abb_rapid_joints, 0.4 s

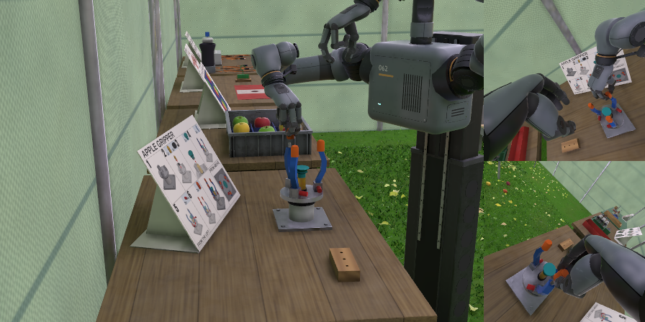R joints 49 66 -32 125 102 -73 -15, 470 -84 1109, -5 2 -100, 17 99 2, 11, tips 17 30 123, 24 58 125, 6 57 124, -14 43 56. L joints 135 80 -92 114 -69 72 -137, 418 49 1322, 0 0 -100, -94 35 -1, 32, tips 17 -22 123, 26 -71 124, 6 -71 124, -13 -40 67. Torso joints 703. Base. Camera 1452 1181 1510, -52 -80 -29, -84 55 -2
T_ROB_R: MoveAbsJ [49.1,65.7,-32.4,125.3,101.9,-72.6,-14.6], vmax, fine, tool0;
T_ROB_R: g_MoveTo 10.7;
T_ROB_R: Set_thumb [17.3,30.3,123.3];
T_ROB_R: Set_index [24.5,58.1,125.4];
T_ROB_R: Set_middle [5.6,56.9,123.8];
T_ROB_R: Set_ring [-13.6,43.0,56.0];
T_ROB_L: MoveAbsJ [135.5,80.5,-92.2,113.8,-69.1,72.2,-137.1], vmax, fine, tool0;
T_ROB_L: g_MoveTo 32.5;
T_ROB_L: Set_thumb [16.8,-22.0,123.4];
T_ROB_L: Set_index [25.8,-71.4,124.4];
T_ROB_L: Set_middle [5.6,-70.6,124.0];
T_ROB_L: Set_ring [-13.1,-40.1,66.6];
Set_torso [703.3];
Set_base [0.0,0.0,0.0];

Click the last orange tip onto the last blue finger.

T_ROB_R: MoveAbsJ [46.2,66.7,-31.4,126.0,101.9,-70.5,-16.6], vmax, fine, tool0;
T_ROB_R: g_MoveTo 0.1;
T_ROB_R: Set_thumb [22.1,61.7,110.2];
T_ROB_R: Set_index [22.4,38.8,117.1];
T_ROB_R: Set_middle [5.6,44.5,117.4];
T_ROB_R: Set_ring [-13.4,42.7,56.4];
T_ROB_L: Set_thumb [17.0,-22.1,123.4];
T_ROB_L: Set_index [26.2,-71.5,124.4];
T_ROB_L: Set_middle [5.6,-70.5,124.1];
T_ROB_L: Set_ring [-13.3,-40.1,66.7];
